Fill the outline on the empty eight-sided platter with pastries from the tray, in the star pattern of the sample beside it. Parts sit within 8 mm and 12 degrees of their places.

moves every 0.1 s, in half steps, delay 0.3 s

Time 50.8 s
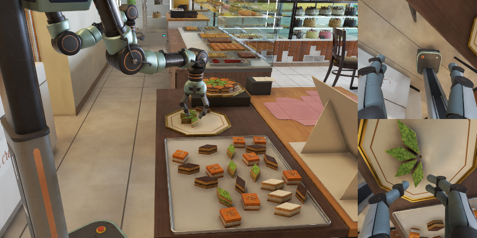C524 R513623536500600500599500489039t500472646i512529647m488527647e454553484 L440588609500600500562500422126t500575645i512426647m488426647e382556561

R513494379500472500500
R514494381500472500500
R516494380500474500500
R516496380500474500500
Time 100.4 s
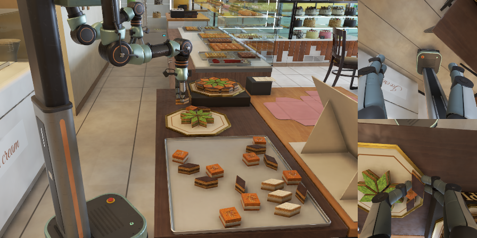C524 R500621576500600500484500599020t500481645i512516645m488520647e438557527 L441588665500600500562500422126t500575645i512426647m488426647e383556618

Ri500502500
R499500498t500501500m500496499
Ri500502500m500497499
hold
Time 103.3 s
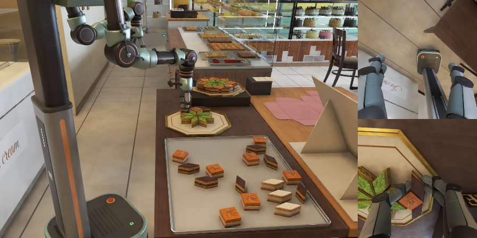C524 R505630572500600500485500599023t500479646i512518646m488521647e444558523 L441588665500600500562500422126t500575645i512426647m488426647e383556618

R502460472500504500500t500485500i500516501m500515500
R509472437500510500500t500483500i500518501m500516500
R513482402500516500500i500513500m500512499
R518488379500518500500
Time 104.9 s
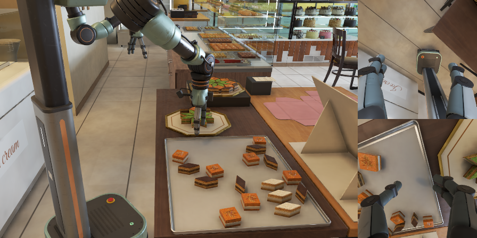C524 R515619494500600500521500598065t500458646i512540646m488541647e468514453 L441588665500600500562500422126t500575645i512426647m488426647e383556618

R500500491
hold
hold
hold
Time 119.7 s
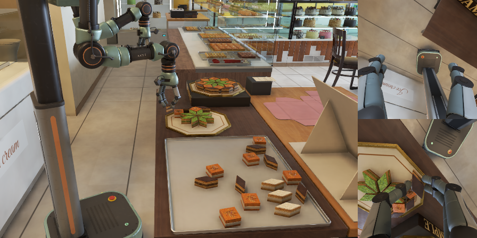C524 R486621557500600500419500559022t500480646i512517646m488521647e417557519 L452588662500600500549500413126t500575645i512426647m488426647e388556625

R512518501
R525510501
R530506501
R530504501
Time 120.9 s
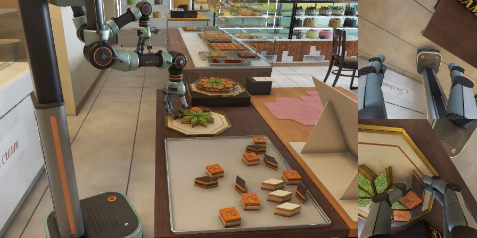C524 R493630556500600500418500557022t500480646i512517646m488521647e425558518 L452588662500600500549500413126t500575645i512426647m488426647e388556625

Rt500501500m500499500
Rt500501500m500500501
R497492499t500498500i500502500m500502500
R499478498t500497500i500503500m500503500
R501464497t500495500i500505500m500504499
R502456490499506498500t500491499i500510500m500508499
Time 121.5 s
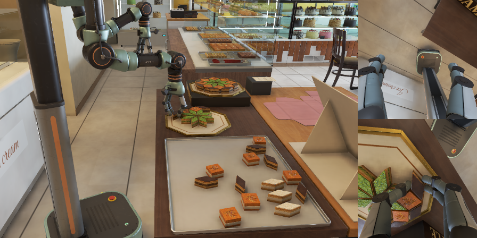C524 R493630556500600500418500557022t500480646i512517646m488521647e425558518 L452588662500600500549500413126t500575645i512426647m488426647e388556625

R510466462500542500500t500484500i500517501m500516500
R520482432500580500500t500484499i500518500m500515500
R526490409500596500500t500488500
R530492398500600500500
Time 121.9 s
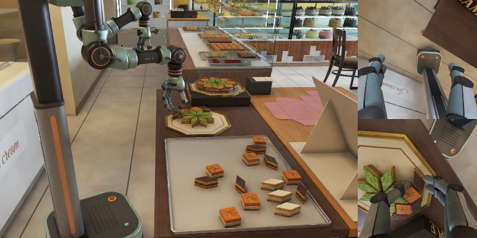C524 R493623555500600500419500558032t500475646i512522646m488525646e424558517 L452588662500600500549500413126t500575645i512426647m488426647e388556625

R531492393500602500500t500498500i500503500
R531492393500602500500
R531494393500602500500
R531496393500602500500
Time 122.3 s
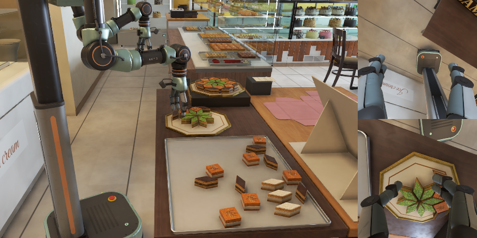C524 R498620538500600499471501596063t500459646i512539646m488539647e430555497 L452588662500600500549500413126t500575645i512426647m488426647e388556625

R530496395500600500500
R531496393500602500500
R531496393500604500500
R531498393502602499500
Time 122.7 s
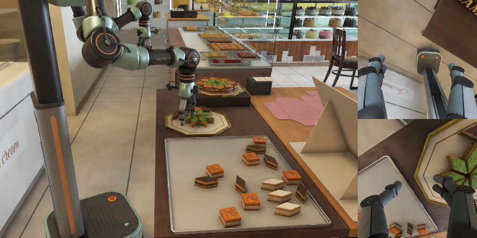C524 R505619515500600499543501590064t500458646i512540647m488540646e439544474 L452588662500600500549500413126t500575645i512426647m488426647e388556625

R531500393500602500500
R530500395500600500500
R530500395499600498500
R530500394499600498500
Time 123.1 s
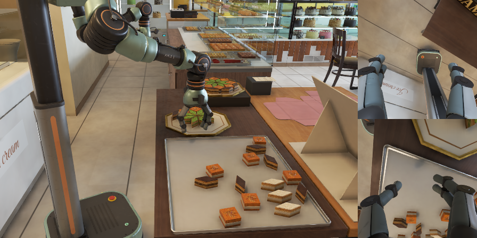C524 R512618492499600500593500536065t500458646i512540647m488540646e447528458 L452588662500600500549500413126t500575645i512426647m488426647e388556625

R531502393500602500500
R530504395500600500500
R526506409498600501500
R520506428497592499500
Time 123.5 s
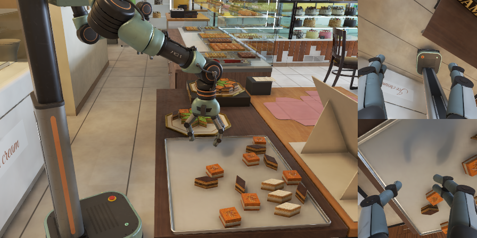C524 R518618469500600500593500463065t500458646i512540647m488540646e452518453 L452588662500600500549500413126t500575645i512426647m488426647e388556625

R511504459499560498500
hold
hold
R497500499
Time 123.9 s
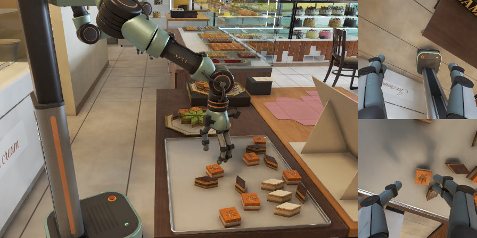C524 R524619449499600501544501410065t500458646i512540647m488540646e457519455 L452588662500600500549500413126t500575645i512426647m488426647e388556625

hold
hold
R500528500t500504500i500496500m500496500
R499552498498500501500t500512500i500488500m500488500
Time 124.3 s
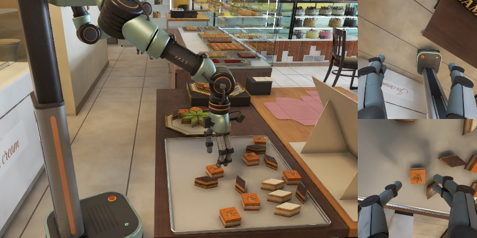C524 R524620447500600501535501406065t500458646i512540647m488540646e457519456 L452588662500600500549500413126t500575645i512426647m488426647e388556625

R497554504t500512500i500488500m500488500
R499538503t500512500i500488500m500488500
R498522501t500502500i500499500m500499500
R497512499t500505499i500496499m500496499
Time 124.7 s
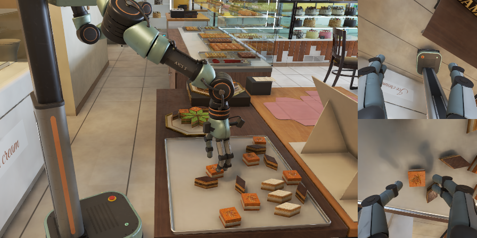C524 R524625447500600501535501406057t500462646i512537647m488537647e459525460 L452588662500600500549500413126t500575645i512426647m488426647e388556625

Rt500508498i500494499m500494499
Rt500511497i500492498m500492498
hold
Ri500492499m500492499
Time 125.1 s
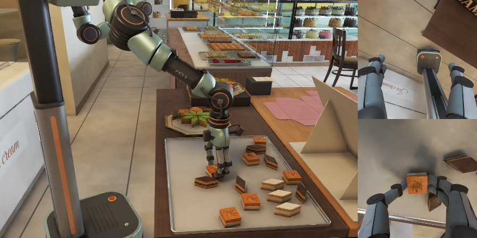C524 R524631447499600500536500407040t500471646i512528647m488528646e461529466 L452588662500600500549500413126t500575645i512426647m488426647e388556625

hold
R498498501t500508498i500493499m500493499
R498488501
R498476501t500509498i500493498m500493498
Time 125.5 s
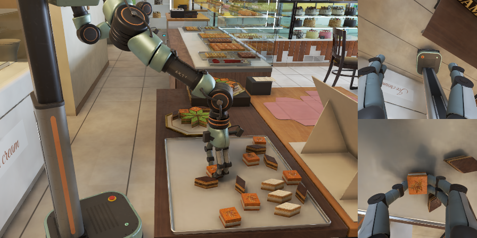C524 R524631447500600500536500407034t500475645i512525646m488525646e461529466 L452588662500600500549500413126t500575645i512426647m488426647e388556625

R498458501
R496444509500502500500
R485454541500514500500
R471476577502528499500
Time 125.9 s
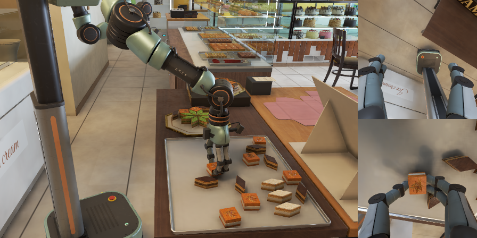C524 R524628447500600500535500406031t500476645i512524646m488524646e460527463 L452588662500600500549500413126t500575645i512426647m488426647e388556625

R462488604502536499500
R461490614500538500500
R458494622501538502500
R460494621501538502500
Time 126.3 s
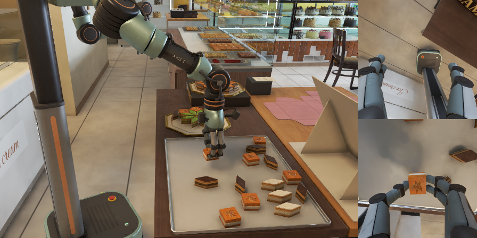C524 R521620458500600500523500403030t500477645i512524646m488524646e455519454 L452588662500600500549500413126t500575645i512426647m488426647e388556625

R460496621502538499500
R460498621502538499500
R459498619500538500500
R459498619501538502500
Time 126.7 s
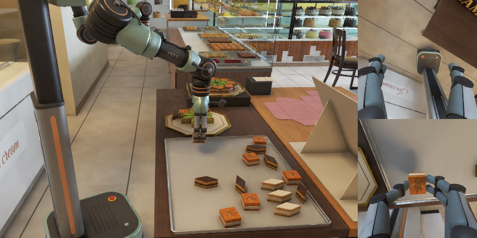C524 R514619480500600500499500400030t500477645i512524646m488523646e449522454 L452588662500600500549500413126t500575645i512426647m488426647e388556625

R460500621500538500500
R459504619500536500500
R458504622500536500500
R459506619500536500500
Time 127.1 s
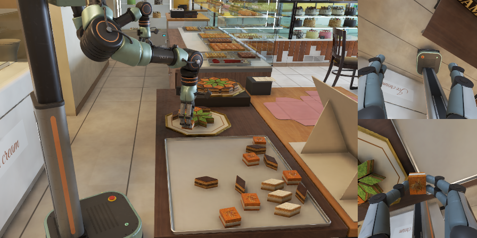C524 R505618509500600500468500405030t500477645i512524646m488523646e441537466 L452588662500600500549500413126t500575645i512426647m488426647e388556625

R464508607500538500500
R470508587500534500500
R480506550500522500500
R492502515
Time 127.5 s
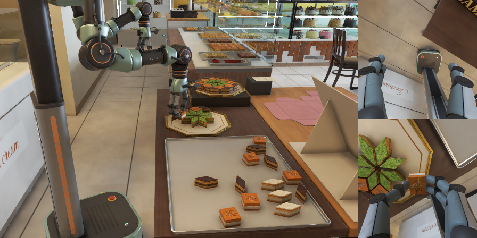C524 R498619532500600500446500416030t500477645i512523646m488523646e431553490 L452588662500600500549500413126t500575645i512426647m488426647e388556625

hold
hold
hold
hold
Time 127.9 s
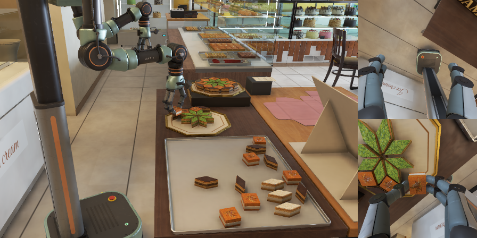C524 R494620544500600500433500426030t500477645i512523646m488523646e425557504 L452588662500600500549500413126t500575645i512426647m488426647e388556625

R497526499
R499548498
R499546498
R501534502
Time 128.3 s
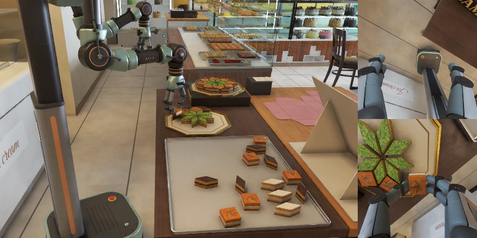C524 R494621544500600500433500426030t500477645i512523646m488523646e425557504 L452588662500600500549500413126t500575645i512426647m488426647e388556625

R502522504
R501512502
R500506500
hold
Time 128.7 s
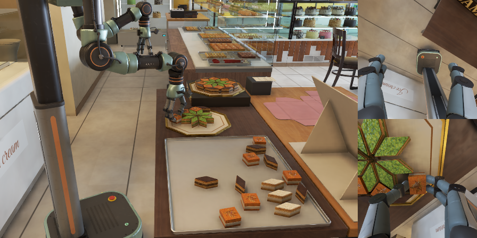C524 R494629544500600500433500426030t500477645i512523646m488523646e426557506 L452588662500600500549500413126t500575645i512426647m488426647e388556625

hold
hold
hold
hold
R499500498
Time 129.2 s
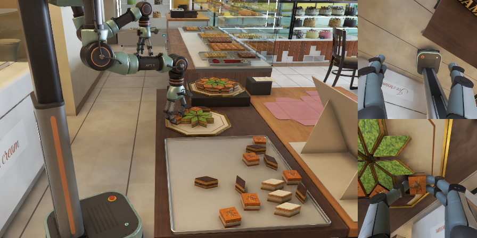C524 R494631544500600500433500426030t500477645i512523646m488523646e426557506 L452588662500600500549500413126t500575645i512426647m488426647e388556625

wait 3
Rt500504499i500496499m500496499
R497496499t500499500i500499500m500499500
R497488499t500498500i500502500m500502500
R499478498t500498500i500503500m500503500
R501462497t500497500i500504500m500504500
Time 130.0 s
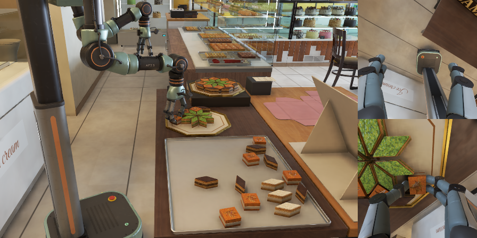C524 R494631544500600500433500426030t500476645i512524646m488523646e426557506 L452588662500600500549500413126t500575645i512426647m488426647e388556625

R501454488500494500500t500494500i500506500m500506500
R506462459500458500500t500494500
R513478424501420502500i500504500m500504500
R520490396501402502500
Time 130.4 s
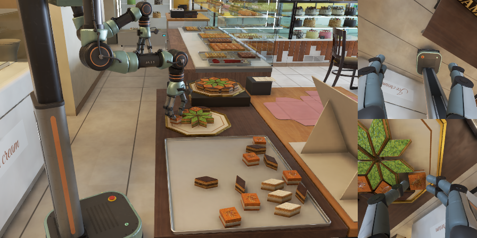C524 R494626544500600500433500426036t500473645i512526646m488526646e426557505 L452588662500600500549500413126t500575645i512426647m488426647e388556625

R525492380502398499500
R524492378502398499500
R522492379500398500500
R522494379500400500500
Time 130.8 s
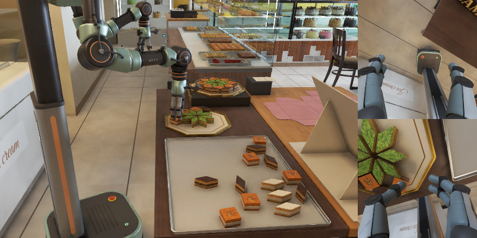C524 R497620530500600500475500403046t500468645i512531646m488531646e430552488 L452588662500600500549500413126t500575645i512426647m488426647e388556625

R523494381500400500500
R522496384500402500500
R522496384500402500500
R521498391500410500500
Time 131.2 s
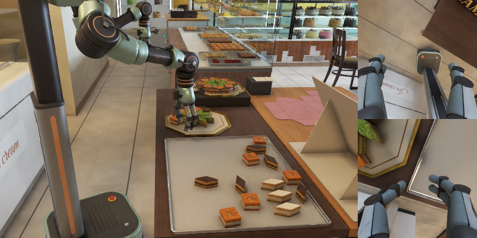C524 R502619500500600500556500417047t500467645i512532646m488531646e440534462 L452588662500600500549500413126t500575645i512426647m488426647e388556625

R519498399500416500500
R518500406500420500500
R518500411500422500500
R516500411500424500500
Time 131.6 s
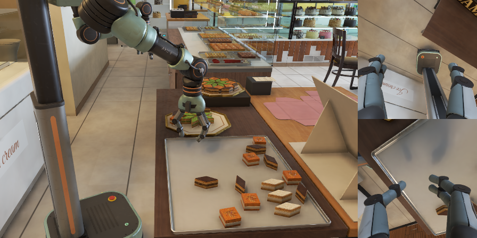C524 R507618476500600500596500471047t500467645i512532646m488531646e448515450 L452588662500600500549500413126t500575645i512426647m488426647e388556625

R515500414499428498500
R514502417499428498500
R514502417500430500500
R514504421500426500500
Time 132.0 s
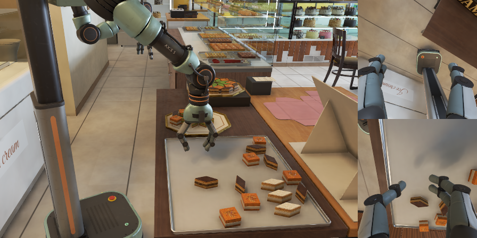C524 R511618457500600500596500527047t500467645i512532646m488531646e452507447 L452588662500600500549500413126t500575645i512426647m488426647e388556625

R512506434500426500500
R510506444499430498500
R504504464499454498500
hold
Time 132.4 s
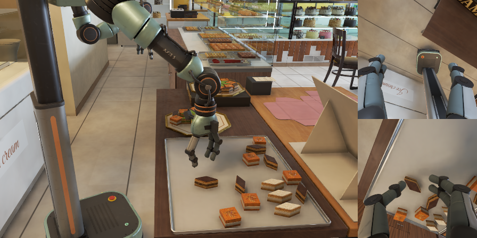C524 R514619440500600501570500571047t500467645i512532646m488531646e453509448 L452588662500600500549500413126t500575645i512426647m488426647e388556625

hold
R498500501498500501500
hold
hold
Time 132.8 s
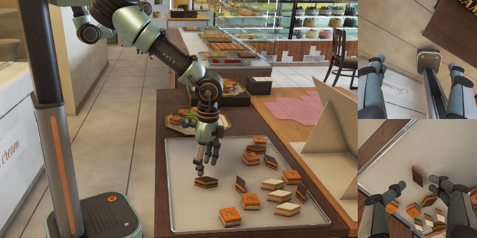C524 R515620433500600501549499587047t500467645i512532646m488531646e454513451 L452588662500600500549500413126t500575645i512426647m488426647e388556625

R497526499t500503500i500496500m500497500
R497552499499498498500t500511500i500489500m500489500
R499552503i500489500
R499534503t500502500i500500501m500500501
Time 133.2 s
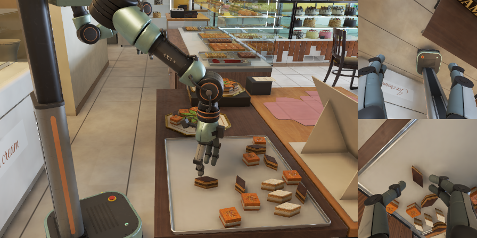C524 R515620433500600500548500587047t500468645i512532646m488531646e454513451 L452588662500600500549500413126t500575645i512426647m488426647e388556625

R498522501500500500500t500503500i500497500m500497500
R498512501i500497500m500497500
R498504501t500502500i500497500m500497500
Rt500505499i500495499m500495499
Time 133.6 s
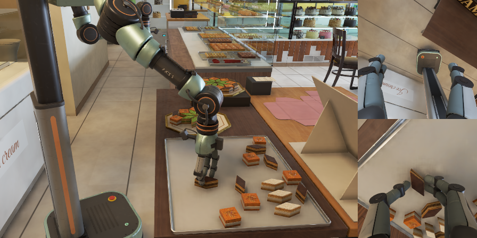C524 R515630433500600500548500588031t500476645i512524647m488524647e456523458 L452588662500600500549500413126t500575645i512426647m488426647e388556625

Rt500501500i500499500m500499500
R498498501t500504499i500497499m500497499
R499488498t500506498i500495498m500494498
R499476498t500508497i500494498m500493498
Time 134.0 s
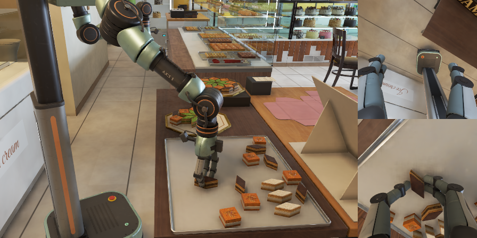C524 R515631433500600500548500588025t500479645i512520646m488521646e457525460 L452588662500600500549500413126t500575645i512426647m488426647e388556625

R498458501m500493498
R496446511500496500500t500507498i500497500m500492498
R487456542500470500500m500491498
R477478579500442500500
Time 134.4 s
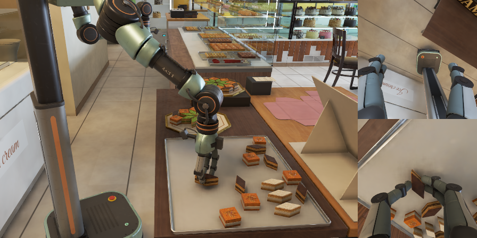C524 R515627433500600500548500588020t500481644i512515645m488521646e456523457 L452588662500600500549500413126t500575645i512426647m488426647e388556625

R470488606501426502500i500497499m500490497
R468492619501424502500m500491497
R467494622502426499500t500505499i500498500m500492498
R463494623503426501500i500499500
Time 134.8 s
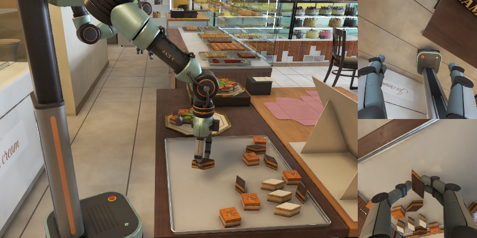C524 R512620445500600499521501598019t500481644i512515645m488520647e453510448 L452588662500600500549500413126t500575645i512426647m488426647e388556625

R464494625501424502500t500505499m500493498
R467496626500424500500t500504499m500495499
R468498623502426499500t500503499i500501500
R467500622503426501500t500502499m500496499
